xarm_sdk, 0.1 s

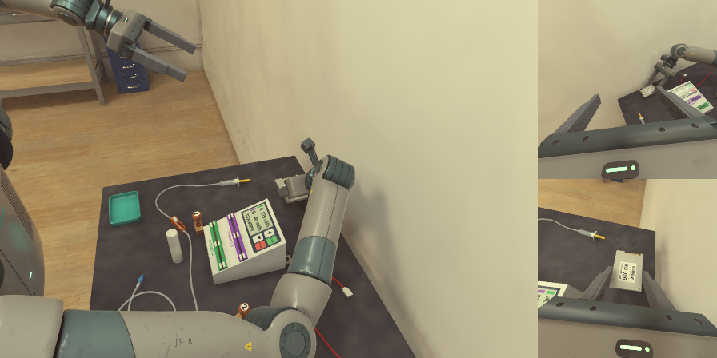R 717 95 65, 10 70 -71, 99 -14 0, 69. L 521 318 384, 79 -35 -50, -46 -88 -11, 128. Base. Camera 304 -548 708, 36 70 -62, 89 -46 0
right.set_servo_cartesian([716.7, 95.4, 65.4, 179.7, -44.9, 82.4])
right.set_gripper_position(457)
left.set_servo_cartesian([520.9, 318.2, 383.6, -167.2, -59.3, -38.8])
left.set_gripper_position(850)
base.move(0.0, 0.0, 0.0)

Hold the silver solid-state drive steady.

right.set_servo_cartesian([701.6, 24.6, 66.3, 180.2, -45.0, 83.0])
right.set_gripper_position(393)
left.set_servo_cartesian([520.9, 318.4, 383.6, -167.0, -59.3, -38.9])
